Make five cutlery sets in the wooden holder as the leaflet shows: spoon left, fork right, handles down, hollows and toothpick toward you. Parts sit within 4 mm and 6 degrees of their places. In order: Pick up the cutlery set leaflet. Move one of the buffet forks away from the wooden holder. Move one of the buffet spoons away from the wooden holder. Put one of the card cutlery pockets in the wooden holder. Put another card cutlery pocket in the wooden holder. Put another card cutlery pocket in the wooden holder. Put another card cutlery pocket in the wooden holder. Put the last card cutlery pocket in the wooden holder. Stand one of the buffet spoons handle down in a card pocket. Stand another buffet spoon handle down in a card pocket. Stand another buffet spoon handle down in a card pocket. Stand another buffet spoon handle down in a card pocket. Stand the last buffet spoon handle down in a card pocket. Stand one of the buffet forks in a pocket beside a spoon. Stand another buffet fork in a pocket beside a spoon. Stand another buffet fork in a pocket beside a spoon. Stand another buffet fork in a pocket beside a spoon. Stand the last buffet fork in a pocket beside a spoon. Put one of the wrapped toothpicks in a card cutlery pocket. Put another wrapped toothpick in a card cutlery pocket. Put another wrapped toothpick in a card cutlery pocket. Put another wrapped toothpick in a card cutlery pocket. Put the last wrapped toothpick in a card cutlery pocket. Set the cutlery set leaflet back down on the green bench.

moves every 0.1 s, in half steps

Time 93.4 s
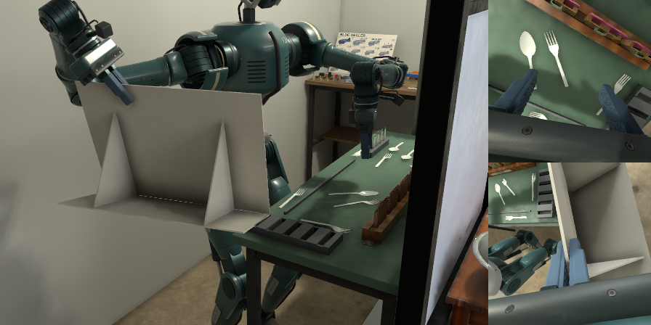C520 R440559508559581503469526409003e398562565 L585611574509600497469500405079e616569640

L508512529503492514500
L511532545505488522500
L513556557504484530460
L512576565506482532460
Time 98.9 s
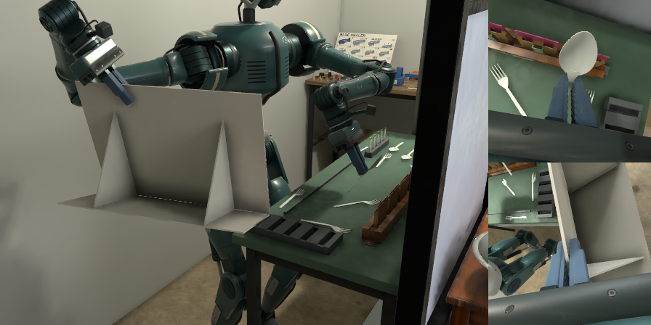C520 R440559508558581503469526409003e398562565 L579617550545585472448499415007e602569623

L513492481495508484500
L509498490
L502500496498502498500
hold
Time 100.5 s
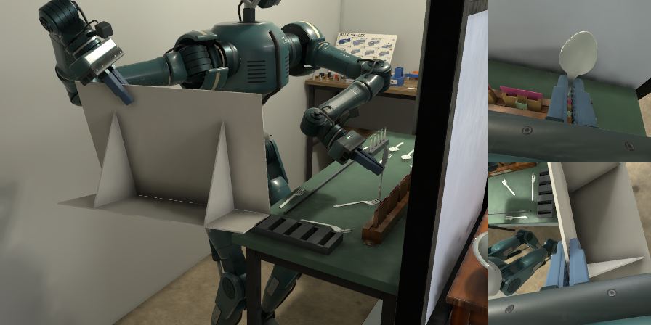C520 R440559508558581503469526409003e398562565 L588613542575545452445502416007e598567619

L517508489496500496500
L513512491
L506518496
L502524500
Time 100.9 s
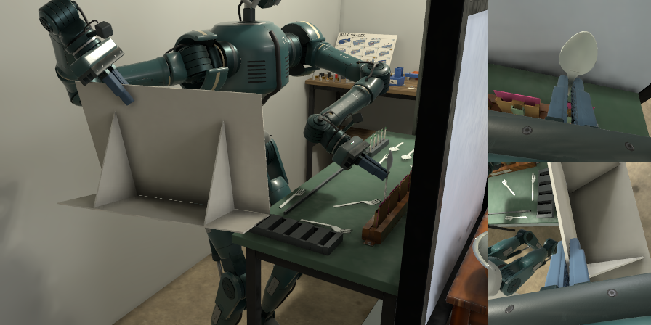C520 R441559508558581503469526409003e398562565 L591616541576543451445501416007e598569619

L498536502e492514498
L498548502e488520495
L498552502e486526497
L498552502
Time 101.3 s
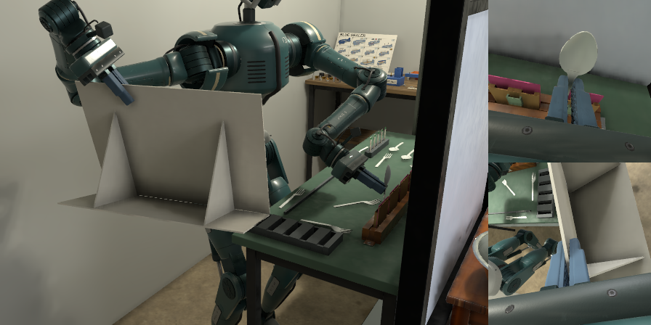C520 R441559508558581503469526409003e398562565 L590626541576543451445501416007e596574619

L498542502
L498532500
L500516500
hold
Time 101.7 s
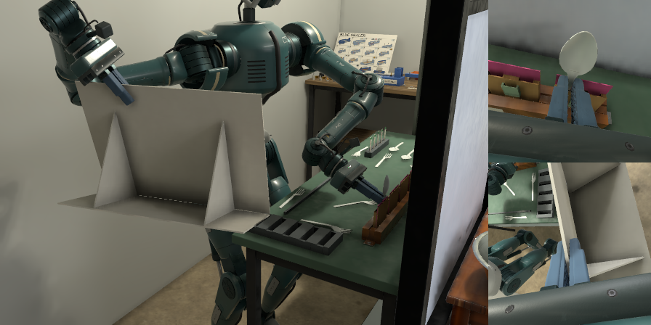C520 R441559508559581503469526409003e398561565 L590632541576543451445501416007e594578619

hold
hold
hold
L502500502
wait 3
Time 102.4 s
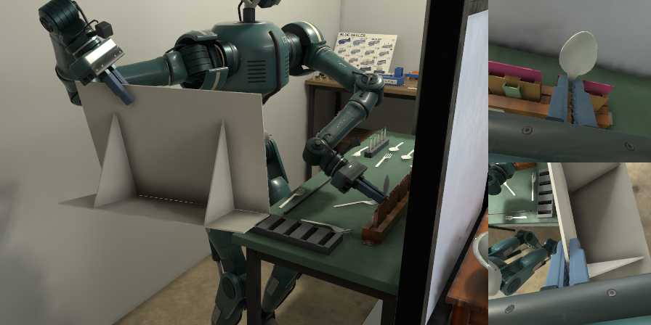C520 R441559508558581503469526409003e398561565 L591632541576544451445501416007e594578619

L500500500500500500510
L500500500500500500507
hold
hold
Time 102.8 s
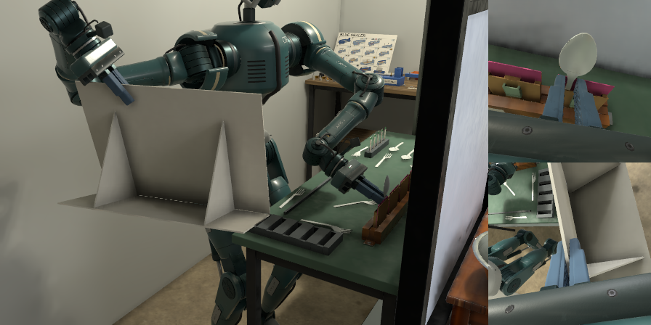C520 R441559508558581503469526409003e398561565 L591632541576544451445501416014e594578619

L492494508
L475484519
L480480539504500506500e522484509
L504486566511500515500e554476535
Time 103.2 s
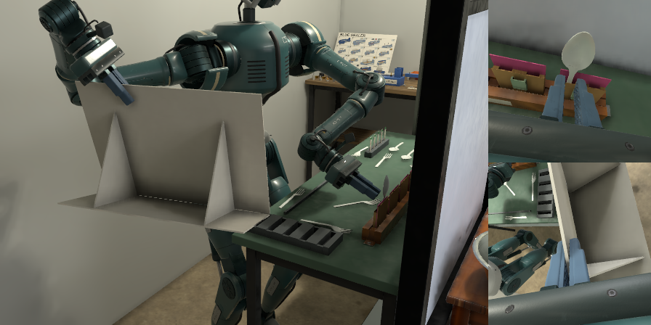C520 R440559508559581503469526409003e398562565 L587629545575545451445501417014e596576620

L533494588515500521500e577474561
L548498597513500521500
L556502599511500517519
L560504600511500515500e571478596
